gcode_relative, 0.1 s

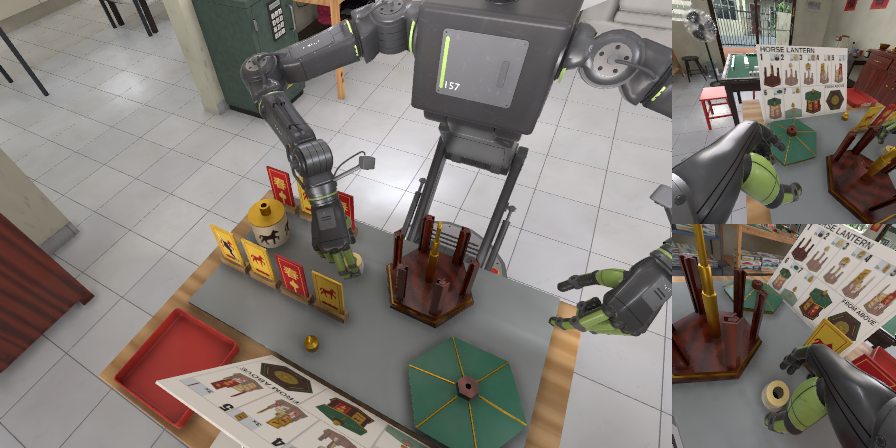R 477 -102 63, -17 20 -96, 87 49 -4, 65, tips 15 7 124, 24 87 125, 6 87 125, -10 40 66, -21 39 59. L 469 276 163, 0 -65 -76, -100 0 1, 34, tips 15 -13 124, 15 -80 125, 6 -44 74, -10 -40 66, -21 -39 60. Base. Camera 876 152 732, -53 -37 -76, -50 86 -8

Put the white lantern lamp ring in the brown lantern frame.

T1 G91 G1 X0.0 Y0.2 Z-7.0 A0.0 B0.0 C0.0 S58.5
T1 M100 (thumb) -0.2 5.9 0.0
T1 M100 (index) 0.0 -5.3 -0.2
T1 M100 (middle) 0.0 -4.9 -0.1
T2 G91 G1 X0.0 Y0.0 Z0.0 A0.0 B0.0 C0.0 S33.7
